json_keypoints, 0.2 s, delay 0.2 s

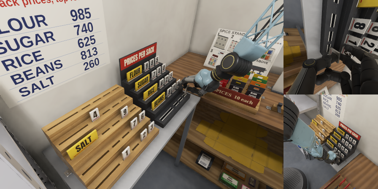R 457 -535 881, 52 -32 -79, 80 -13 58, 0, tips 0 6 166, 30 51 178, 0 29 180, -30 -25 119. Camera 456 196 1364, 29 -74 -61, -93 -37 1
{"arm": {"points": [394.4, -496.3, 975.7, 448.7, -533.9, 875.0, 464.8, -536.5, 886.6], "thumb": [0.0, 6.2, 165.7], "index": [30.3, 50.6, 178.0], "middle": [0.0, 28.8, 179.8], "ring": [-30.3, -25.3, 119.2]}}

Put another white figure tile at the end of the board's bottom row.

{"arm": {"points": [403.5, -495.9, 971.5, 454.6, -533.8, 869.3, 471.1, -536.3, 880.4], "thumb": [0.0, 6.9, 165.2], "index": [30.3, 50.9, 177.8], "middle": [0.0, 26.6, 179.3], "ring": [-30.3, -25.2, 119.1]}}
